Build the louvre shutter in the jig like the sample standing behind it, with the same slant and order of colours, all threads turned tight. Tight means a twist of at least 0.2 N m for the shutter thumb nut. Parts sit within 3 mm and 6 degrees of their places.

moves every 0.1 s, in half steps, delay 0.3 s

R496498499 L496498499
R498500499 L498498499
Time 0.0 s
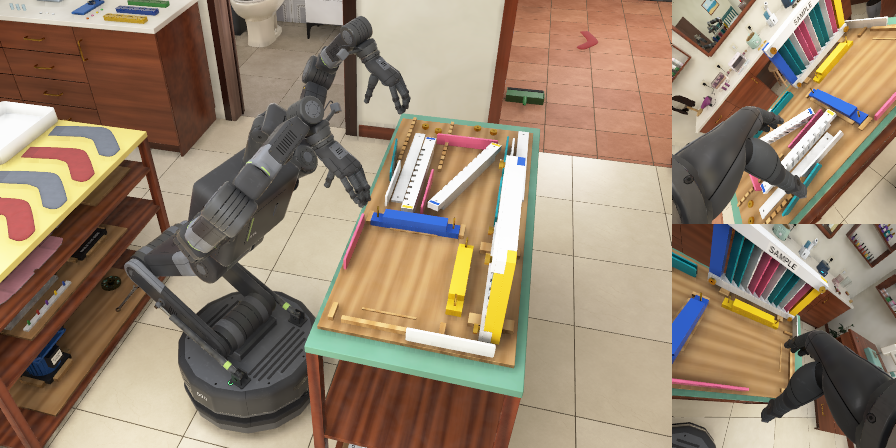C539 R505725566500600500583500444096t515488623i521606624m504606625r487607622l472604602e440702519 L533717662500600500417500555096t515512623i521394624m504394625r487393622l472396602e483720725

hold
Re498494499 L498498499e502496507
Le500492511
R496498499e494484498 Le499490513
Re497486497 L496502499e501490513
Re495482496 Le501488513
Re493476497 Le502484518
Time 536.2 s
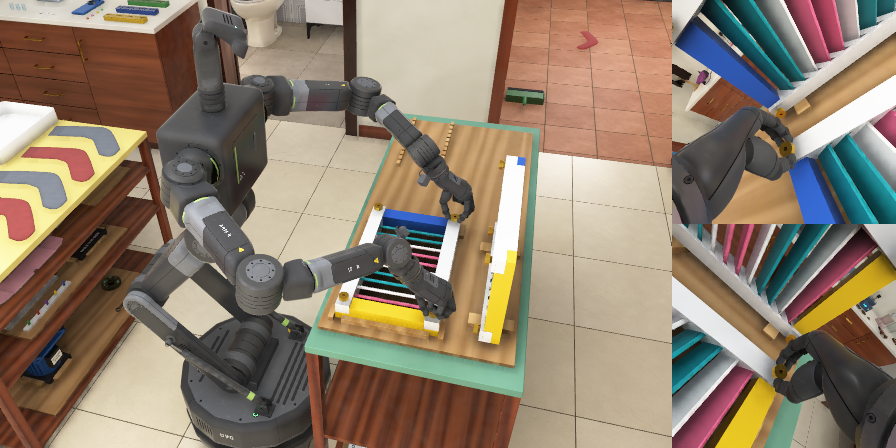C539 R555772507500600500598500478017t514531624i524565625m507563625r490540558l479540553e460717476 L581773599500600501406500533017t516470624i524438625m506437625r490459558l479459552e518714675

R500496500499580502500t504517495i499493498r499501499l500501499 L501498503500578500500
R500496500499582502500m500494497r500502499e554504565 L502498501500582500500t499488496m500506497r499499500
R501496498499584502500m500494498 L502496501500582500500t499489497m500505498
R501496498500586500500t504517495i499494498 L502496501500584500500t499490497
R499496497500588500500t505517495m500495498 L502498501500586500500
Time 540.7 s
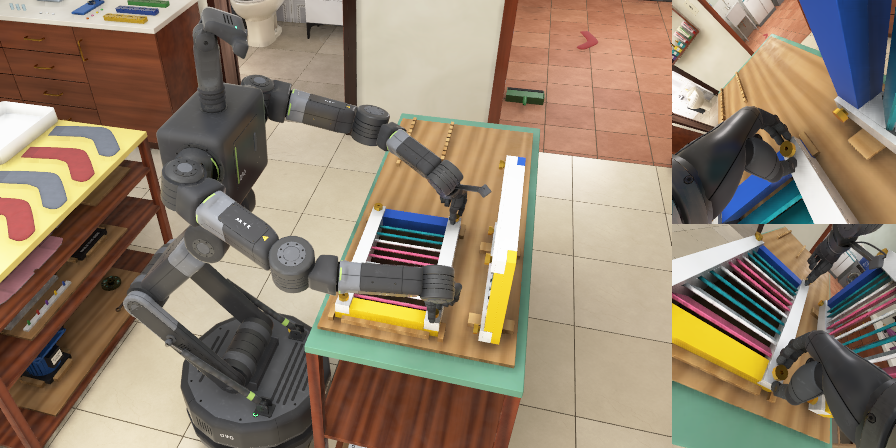C539 R556772507500600500532500595026t515526625i524567626m507568625r490540566l479539560e475718491 L582773599500600500458500409026t515475624i524433625m506433625r490460566l479461559e522719638

R498498499500578500500t503518494i499492497m499493497r500500497l501500497 L499498502500576500500t502477492i498510497m500510495r500500497l500500497
R497496501500590500500t501515495l501501497 L499498504500590500500t502477492i498511497m499512495
R497496501501586498500t501516495i498490497m500492497r500500497l501501497 L499496504500586500500t502476491i499510496m500512495r500500497e496490584
R499496502501582498500i498489497r500500497 L499496502500582500500t501475491i499512496m500513495r500500497l501499498
R499496502503580499500l500500498 L499496502498580499500t500476491m500512495l501499498
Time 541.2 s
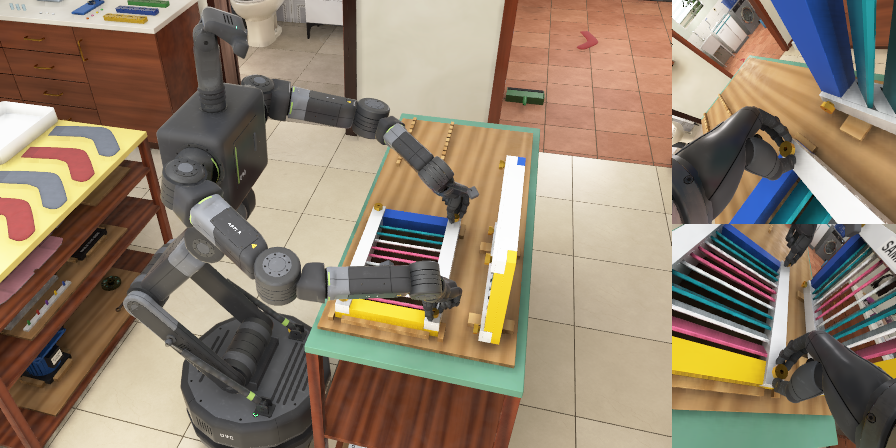C539 R555772507500600499561501579018t515531624i524565625m506564625r490540564l479539558e466718481 L582773599500600500431500428018t516470624i523437625m506437625r490460564l479461558e522718648

R499496502502580501500i498490497r500500497l500500498 L499496502498580499500t499478492i498511497m499511496r500500497l501499498
R499496502500582500500 L499496502498580499500t499479493i498509497m499510496l500500498e485490563
R500496500500584500500t501515495i498491497m500493497r500501497l500501498 L500496500500582500500t499481493m500509496r500499497l500500498
R500496500500590500500t501514496i498492498l500501498 L499498502500590500500t499482494i499508497l500500498e489478547
R500496500500592500500m500494498r500501498 L499498502498592499500t499484495i499508498m500508497r500499498l500499498
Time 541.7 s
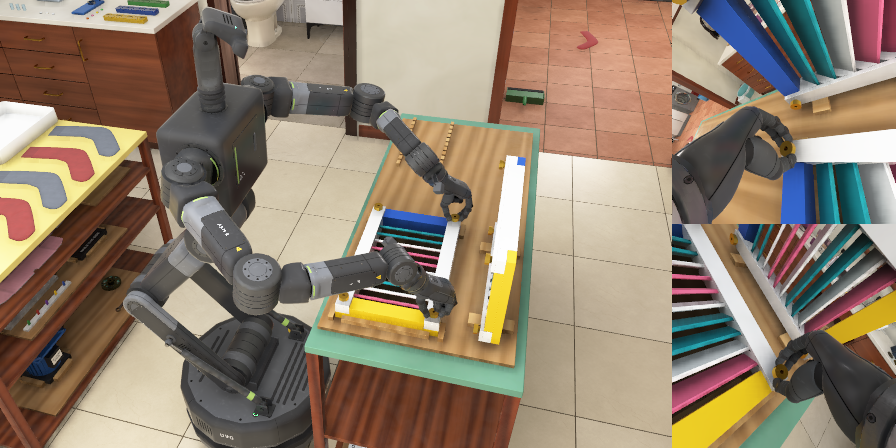C539 R555772507500600500598500520018t515531624i524564625m506564625r490540560l479540554e459714474 L581773599500600500400500491017t517469624i524437625m506438625r490460560l479460555e520716667

R500496500500588500500l500501498 L499496502498586499500i499507498r500499498
R500496500500582500500r499501499 L500496500498580499500l500499499
R499496497500580500500t502514496i499493498m500495498r499501499 L500496500500576500500t498485496r500499499
R499496497498578499500t502513496e548504554 L500496500501578498500t498485495r500498499
R499496497498578499500i499494498m500496498r500501499 L500498500501578498500m500507497
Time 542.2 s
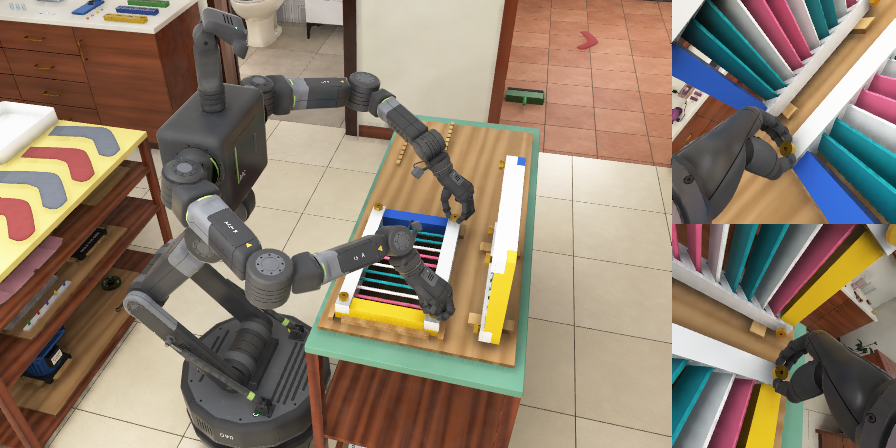C539 R555772507500600500586500449018t514530624i524564625m506564625r490541557l478541552e465716480 L581773599500600500421500561017t516470624i524437625m506437625r490459557l478459552e517713678

R499496497500580500500t502512496 L500496500500580500500t498485495i499507498
R499498497500584500500 L500496500500582500500
R498496499500584500500t502514496 L500496500500586500500
R496496499499574502500t503518495i499494498m500495498e543494574 L500496500500576500500
R496496499500546500500t503520494i499492498m500494498 L498496499499548502500
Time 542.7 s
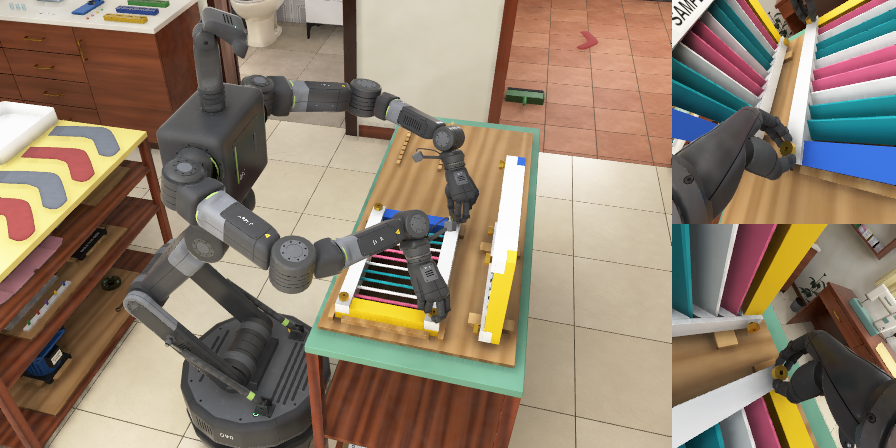C539 R555772507501600500535500406019t514530624i524563625m506563625r490543556l478542550e476718493 L582773599501600501475500597017t516470624i524437625m506437625r490457556l478458551e518717672

R496496499500518500500
Rt503518495
Rt502517495
Rt502514496i498493498m499495498 Lt497487496
R499496497500494500500t501507498i499497499m500498499 L498496499502496501500t498494499i499503499m500503499
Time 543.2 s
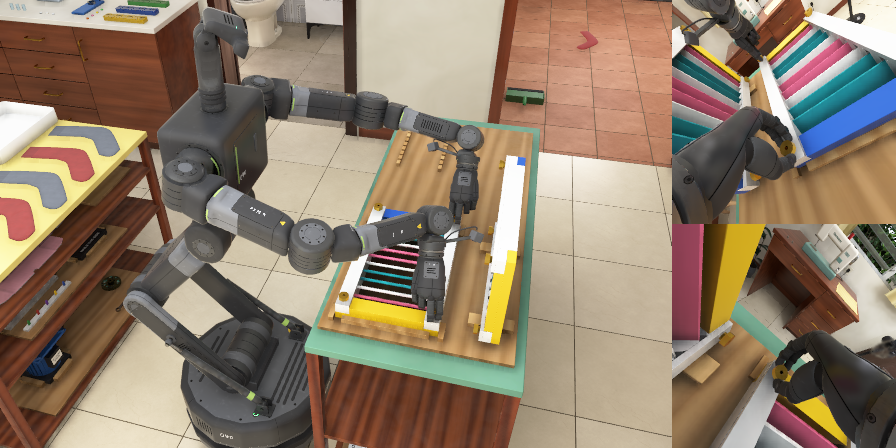C539 R555772508501600500486500401018t514530624i524563625m507564625r490543556l478542550e484718506 L582773599500600499524501597017t517469624i524436625m506437625r490457556l478458551e522717655

R499496497500488500500t500500499i500501500m500501500 L496496499502490501500t500501500i500499500m500499500
R499496497500462500500t500499500 L498496499502464501500
R499498497500432500500t500499500i500502500m500502500 L498498499502430501500t500501500i500498500m500498500
R496498499500412500500t500499500i500503500m500503500 L496498500500412500500t500501500i500498500m500498500e477498594
R494498500500412500500t499498500i500504500m500504500 L494496500498412499500t500502500i500498500m500497500
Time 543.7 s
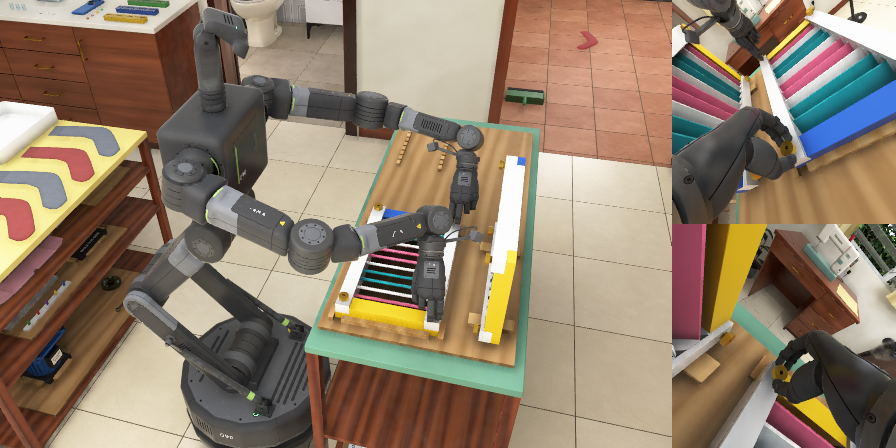C539 R556772507500600500489500401020t515529624i524564626m507564625r490543556l478542550e484718506 L582773599500600500522500598019t517470624i524436625m506436625r490457556l478458551e522717656

R494498500500416500500m500502500 L494496498498418499500t500502500
R496502499502420501500e454490440 L495498496497422501500
R500500500502420501500t500499500i500501500r500498503l500499501 L497498497497422501500m500498500r500501502l500500502
R500498500501422498500r500498506l501498505 L496498499499420502500t499501500r500502506l501502505
R497496501501420498500t501500500m500501500r500499505l500498504 L498496499500420500500i499500500r500502504l500501503
